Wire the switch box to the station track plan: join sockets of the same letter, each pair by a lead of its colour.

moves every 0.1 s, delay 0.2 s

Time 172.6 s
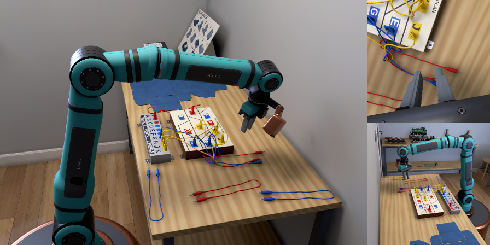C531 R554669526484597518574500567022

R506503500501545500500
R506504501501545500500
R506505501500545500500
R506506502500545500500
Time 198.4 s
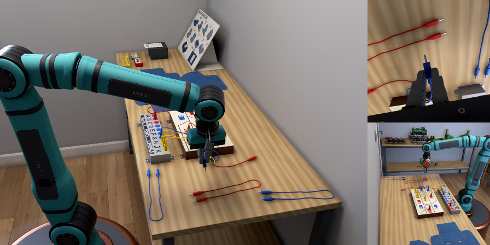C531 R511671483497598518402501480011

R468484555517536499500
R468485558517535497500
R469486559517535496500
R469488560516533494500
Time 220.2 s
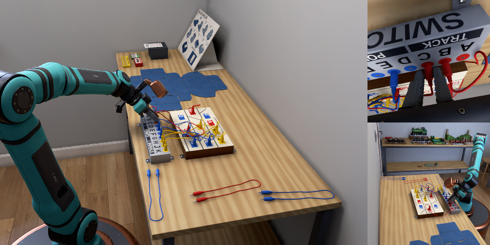C531 R470685574563576515477500597018

R483477495
R480469492
R482463485500501501500
R486459475499504502504
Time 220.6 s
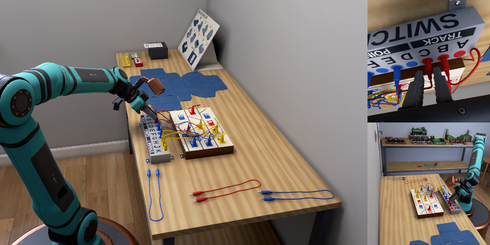C531 R466681573563576515477500597018

R494464460499511508500
R500472447498520514500
R505481440499527519500
R507488437499532522500
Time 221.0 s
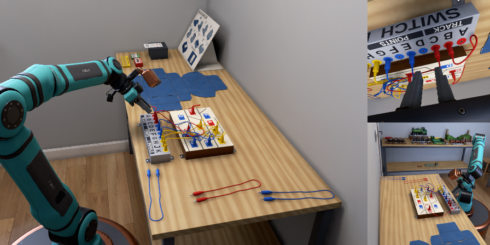C531 R463670565560579511482500598022

R508493438501534524500
R509497439503535524500
R509500442505535523500
R509501445506533522500
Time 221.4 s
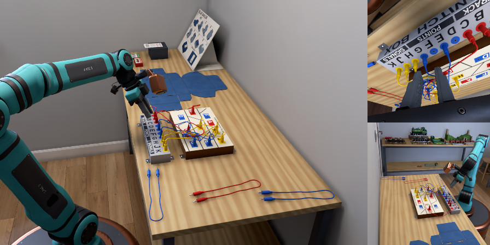C531 R465666546541591495515499599022

R509503449507532520500
R509504452509530518500
R508505454510529516500
R508506456511528515500
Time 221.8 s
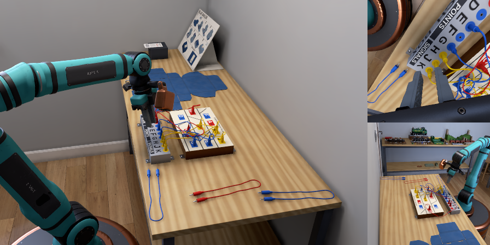C531 R467667529516598492548499588022

R508506457511527514500
R508507459512527513500
R508508460513527512500
R508509461514526511500
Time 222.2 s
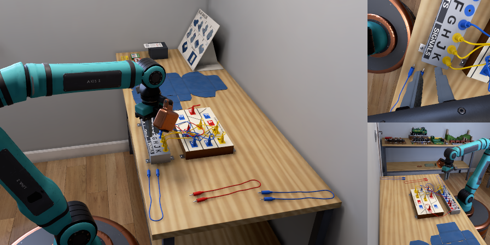C531 R470669516499600503572499569022

R508510462515526510500
R508512462515526508500
R508514463516527507500
R508516465516526506500
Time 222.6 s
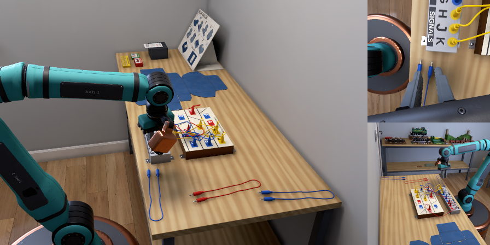C531 R472671504490598520588499547022

R507519468515525505500
R506521474512520503500
R504521482509514502500
R502517490505508501500
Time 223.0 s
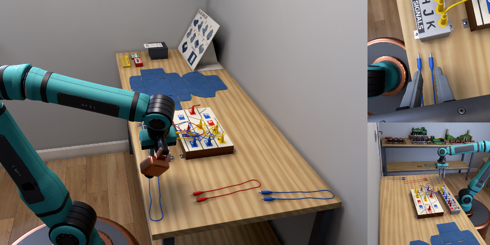C531 R474676495492592537597499524022

R500511495
R500506498
hold
hold
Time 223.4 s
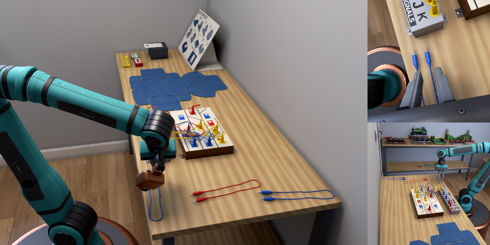C531 R475682490495589545599500512022

hold
hold
R498506504
R497515508
R496524513
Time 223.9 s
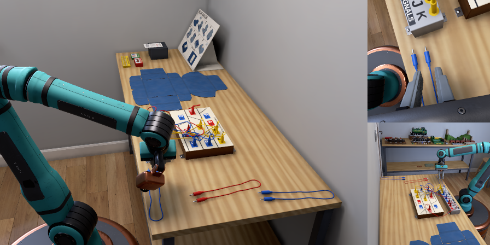C531 R475682490495589545599499511022

R496530516
R497531517
R497530516
R498524512
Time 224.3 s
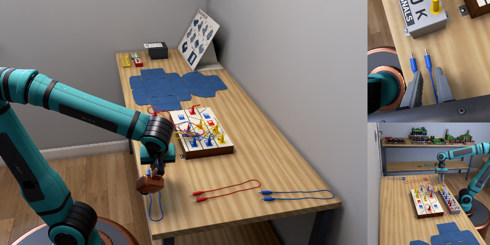C531 R474690494495589545599500511022

R498517508
R499509505
hold
hold
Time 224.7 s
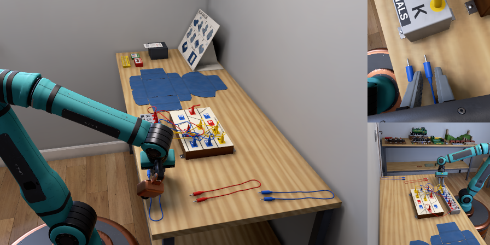C531 R474697498495589545599500511022

R499500500500500500478
hold
hold
hold
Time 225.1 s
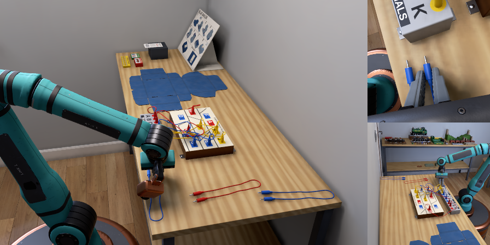C531 R474698499495589545599500511011

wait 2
R500492497
R500483495
R500468495
R500455497499499500500
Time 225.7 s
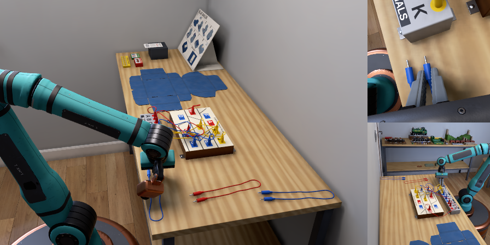C531 R474698498495589545599500511011

R500444507495495499500
R499440517491489499500
R499447527487484497500
R498458532484480496500
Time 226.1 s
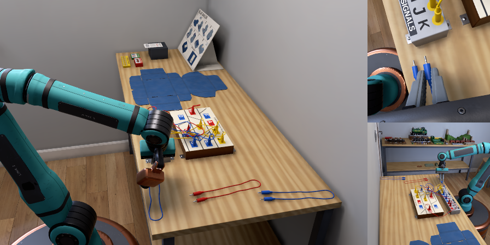C531 R474684498495590542599500514011

R498468534483478494500
R498476536483477493500
R498480536483477492500
R498484538483476490500
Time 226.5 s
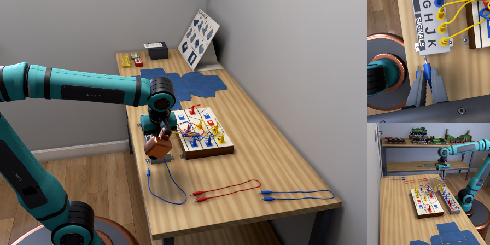C531 R474671508491597524594500534011

R498486539483475489500
R498489540483474487500
R498491541483473485500
R498493542484472483500
